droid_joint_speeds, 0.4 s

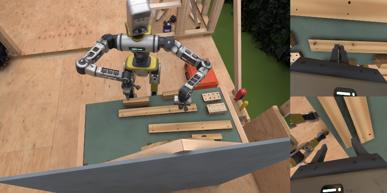R joints 98 24 -103 115 92 -78 6, 347 -45 131, 0 0 -100, 99 -11 0, 78. L joints 57 63 -53 103 77 -100 33, 430 338 128, 0 0 -100, -1 -100 0, 6. Torso joints 471. Base. Camera 1077 199 1317, -51 -9 -85, -11 99 -4

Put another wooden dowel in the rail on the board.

[0.00, 0.02, 0.00, 0.03, -0.01, 0.00, 0.02, 0.30, 0.08, -0.55, -0.20, 0.07, -0.19, -0.09, 0.72, 1.00, 0.001, 0.000, 0.000, 0.000]
